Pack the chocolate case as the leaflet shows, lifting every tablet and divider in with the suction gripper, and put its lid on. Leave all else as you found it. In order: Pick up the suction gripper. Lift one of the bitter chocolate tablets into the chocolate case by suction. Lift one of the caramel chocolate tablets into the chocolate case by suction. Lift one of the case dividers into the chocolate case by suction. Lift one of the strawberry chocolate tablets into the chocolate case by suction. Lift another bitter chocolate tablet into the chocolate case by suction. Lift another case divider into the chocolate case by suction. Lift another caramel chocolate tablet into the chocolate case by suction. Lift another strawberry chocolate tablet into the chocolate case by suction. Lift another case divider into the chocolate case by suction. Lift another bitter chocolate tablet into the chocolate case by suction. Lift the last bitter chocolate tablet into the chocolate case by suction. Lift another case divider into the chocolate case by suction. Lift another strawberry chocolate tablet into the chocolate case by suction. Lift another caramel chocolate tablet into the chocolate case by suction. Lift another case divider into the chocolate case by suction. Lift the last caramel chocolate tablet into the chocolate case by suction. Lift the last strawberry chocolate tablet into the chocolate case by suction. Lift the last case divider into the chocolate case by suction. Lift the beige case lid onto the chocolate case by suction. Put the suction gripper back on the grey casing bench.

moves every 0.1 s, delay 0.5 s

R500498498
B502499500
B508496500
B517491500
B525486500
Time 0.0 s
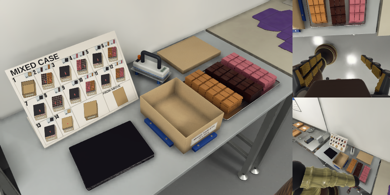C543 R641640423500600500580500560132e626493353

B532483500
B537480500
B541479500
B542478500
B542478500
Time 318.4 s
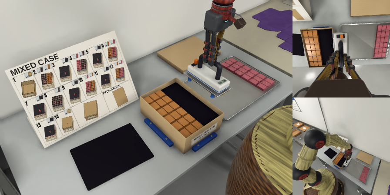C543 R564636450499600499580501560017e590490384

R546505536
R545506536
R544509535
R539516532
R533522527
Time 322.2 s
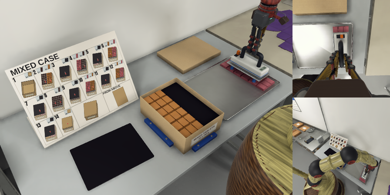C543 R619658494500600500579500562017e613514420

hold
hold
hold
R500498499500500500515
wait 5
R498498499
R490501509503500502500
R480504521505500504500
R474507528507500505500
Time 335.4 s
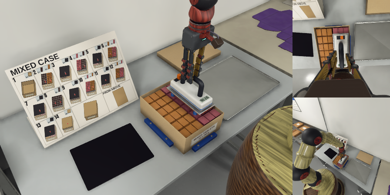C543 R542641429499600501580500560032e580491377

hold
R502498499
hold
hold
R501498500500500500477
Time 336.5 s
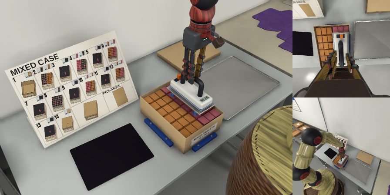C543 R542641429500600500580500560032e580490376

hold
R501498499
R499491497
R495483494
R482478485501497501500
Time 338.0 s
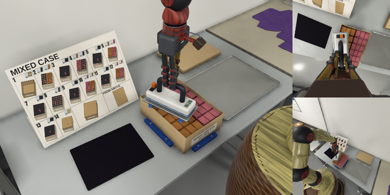C543 R517633408501600500548499588017e574487365

R454507470499466501500
R454515477500468501500
R454523484500471501500
R460532493499479502500
R468537499499488502500
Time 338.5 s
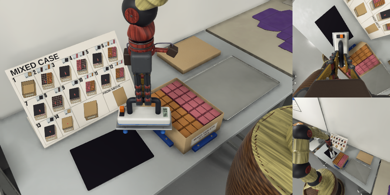C543 R494635390501600500491500600017e561491361

R481534502
R491525502
R498512501
hold
hold
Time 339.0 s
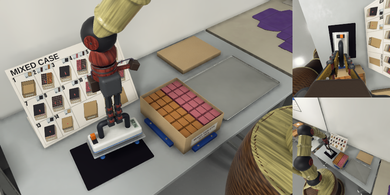C543 R473649383501600500451501587017e542503362

hold
hold
hold
hold
R501497501
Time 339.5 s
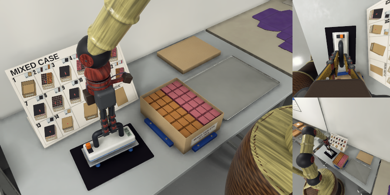C543 R470657384500600500450500587017e537508363

hold
R501498501
hold
hold
hold
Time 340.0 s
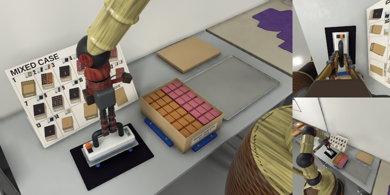C543 R470657384500600500450500587017e537509363

R502501500500499500500
R502506500500498500500
R502508500
R501505500
R502501500
hold
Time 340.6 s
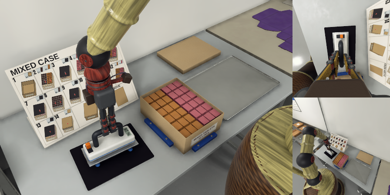C543 R470657384500600500450500587017e537509363

hold
R502499500
hold
R501497500500500500500
hold
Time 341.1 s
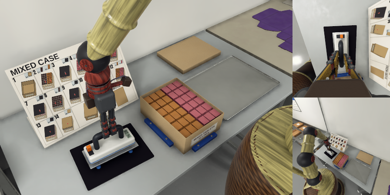C543 R469661384500600500449500586017e535511364

hold
hold
hold
hold
hold
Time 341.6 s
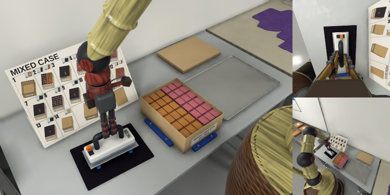C543 R469661384500600500449500586017e535511364

hold
R502498500500500500514
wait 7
R498499497500500501500
R487501489498500504500
R475504481496500506500
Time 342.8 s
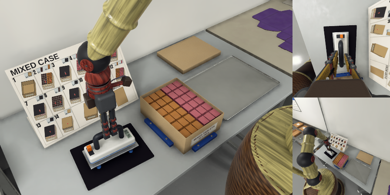C543 R470661384500600500449500586027e535511364

R468506477495500508500
R469508477495500508500
R480508479497500506500
R491508483498499504500
R498507489
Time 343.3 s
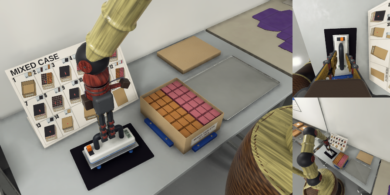C543 R466661382497600499449500586031e534512363

R502507495
R503504496
R505501495
R506500493
R506499493
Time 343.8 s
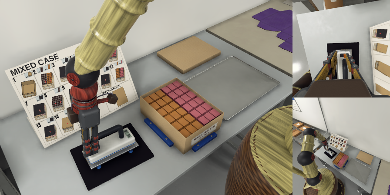C543 R455667371488599493448500586031e529517360

R504495495
R501491500
R497489511
R498489519500500499500
R507490523501500497500
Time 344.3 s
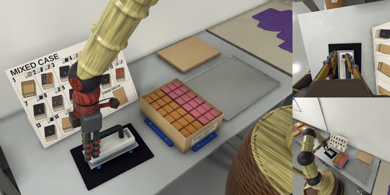C543 R456668369488599493448500585032e529517359

R519490523503501495500
R529490521504500494500
R532491518505500493500
R527492514504500494500
R519495510503500496500
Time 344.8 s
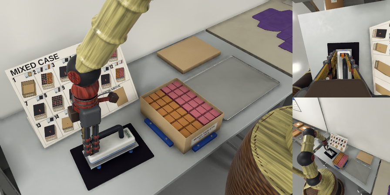C543 R456664373489599493448500585031e530516361

R510496505502500498500
hold
R502498500
hold
R502499500500500500478
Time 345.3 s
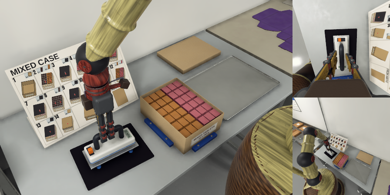C543 R468661383498600499448500586031e535511364

hold
hold
hold
hold
hold
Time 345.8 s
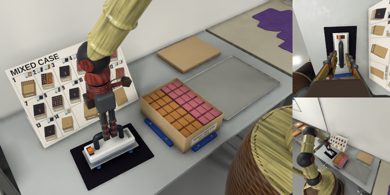C543 R469661384500600500448500586031e535511364

hold
hold
hold
hold
hold
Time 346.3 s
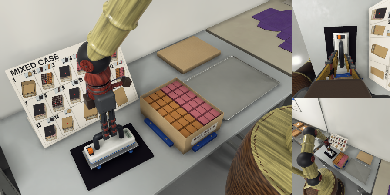C543 R469661384500600500448500586018e535511364

R502491499
R502481499
R503464496500501500500
R505449492500504500500
R514442490500511500500
R523446492500519500500
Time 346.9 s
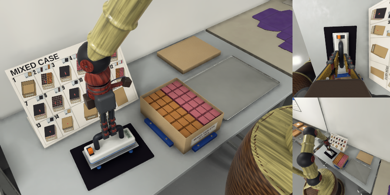C543 R469661384500600500448500586017e535511363

R534459503500527500500
R541473517500531500500
R546484528500533500500
R546490533500534499500
R546492533501534499500
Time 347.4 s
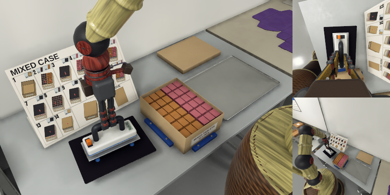C543 R473641381500600500457500590017e548497359

R546492532502534500500
R546491531503534501500
R546491531504534501500
R545492532504533500500
R544493532504532499500
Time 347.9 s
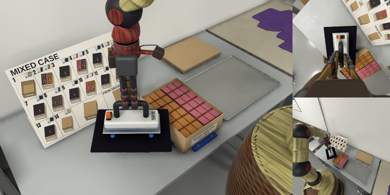C543 R493632392500600500511500599017e564489361

R542494532504526499500
R541496531504517499500
R535499525504509500500
R525501516504504499500
R514501507503501499500
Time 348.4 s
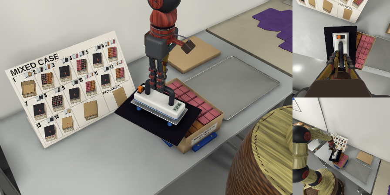C543 R514630406499600505560497580017e576486361

R506500502
hold
hold
hold
hold
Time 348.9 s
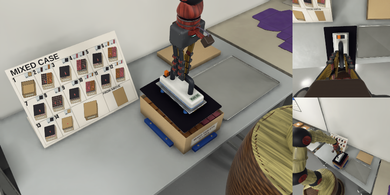C543 R531630419501599511580493560017e583485363

hold
R501498500
R501502500
R501506500
R501507498
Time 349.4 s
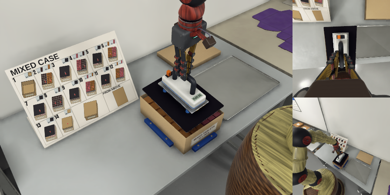C543 R532631420502599511580491560017e583485363

R501506497
R501503494
R501501493
R501502497497500500500
R502506504494500501500
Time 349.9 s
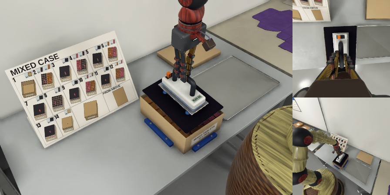C543 R532634420502599512580491560017e581486364

R503510508492500502500
R504511509492500502500
R503506508494500501500
R503502505
R503499502
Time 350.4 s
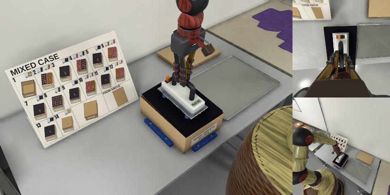C543 R532636419502600509579493560017e579487367

hold
hold
hold
R501500501500500500515
hold
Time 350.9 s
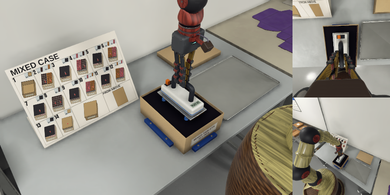C543 R533640422500600499580501561017e577490373

hold
hold
hold
hold
R501499501
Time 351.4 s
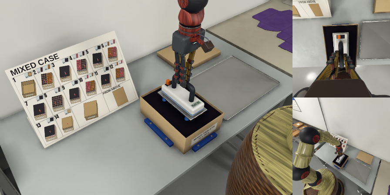C543 R533641423500600499580501560017e577490374

R493504510
R483509522
R476515531
R476517534
R482514528501500500500
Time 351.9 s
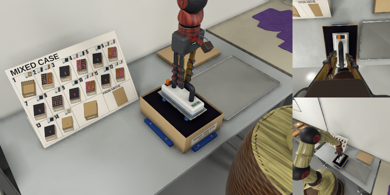C543 R533641423500600500580500561032e577490374

R490509520
R499503511
R506501506
R508499505
R508499504
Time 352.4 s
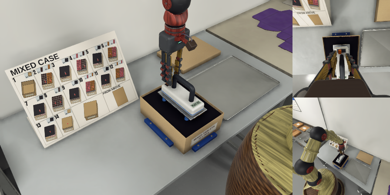C543 R523648435501600499580500561032e568497384

R503498501
R498496495
R499493487
R504490480
R516485470
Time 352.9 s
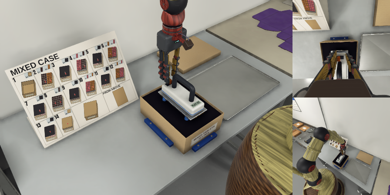C543 R522650441500600500580500561033e566500388

R524481464
R528481465
R523484471
R514490483
hold
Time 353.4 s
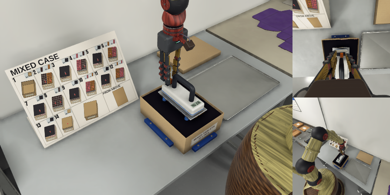C543 R524647434500600501580500561032e569496383

hold
hold
hold
hold
hold
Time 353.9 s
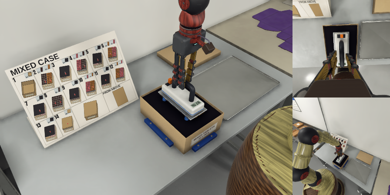C543 R533640421500600501580500561032e577490373

R503498499
R502498499
R502498499
hold
hold
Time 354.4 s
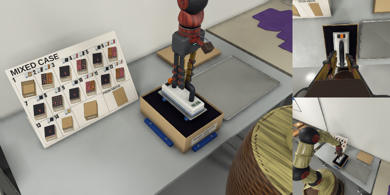C543 R533641422500600500580500561032e577490373

R502499500500500500477
hold
hold
R501498500
hold
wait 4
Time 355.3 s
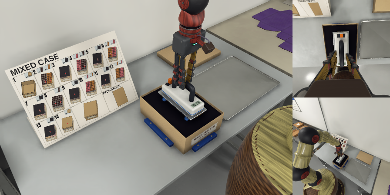C543 R533641421500600500580500561032e577490373

hold
R502495501
R504487505
R508480515500499501500
R514478531500497501500
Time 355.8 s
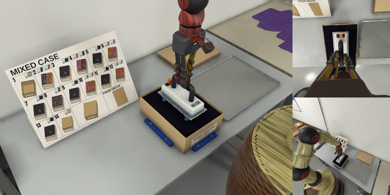C543 R533640422500600500580500561017e577490373

R519482544500493500500
R521488552500487500500
R521494553501481500500
R521499553501476500500
R520499553502473500500
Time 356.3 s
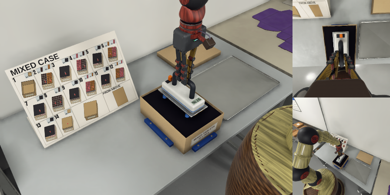C543 R535636425500600500579500561017e580488373

R519500554501471500500
R518502554501471500500
R516503555501471500500
R514505555502471500500
R512505555502471500500
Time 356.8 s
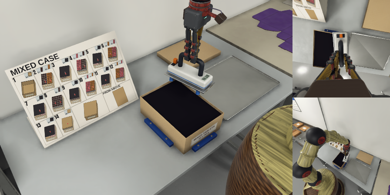C543 R543633449500600499561501579017e582491384

R510506555502472501500
R508507554501472501500
R507509555501472500500
R506510554502471500500
R504511554502473501500
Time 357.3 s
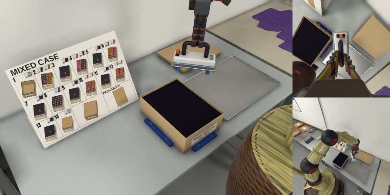C543 R552636479500600499511501599017e582502405

R503511554502475501500
R502511552501480500500
R501511549502487500500
R500509540502493500500
R501505529
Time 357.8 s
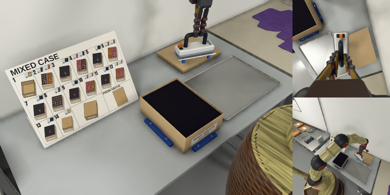C543 R556641505500600498467502594017e582515420

R500501516
R500499505
R499498499
hold
hold
